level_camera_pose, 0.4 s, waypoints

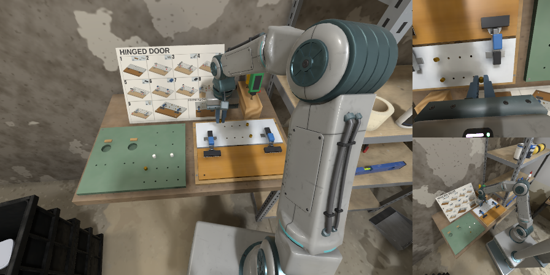R 55 522 524, 0 100 0, -100 0 -8, 10. Base. Camera 586, 0 77 64, 100 0 0
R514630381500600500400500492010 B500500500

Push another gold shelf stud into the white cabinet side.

R520635386500600500400500492000
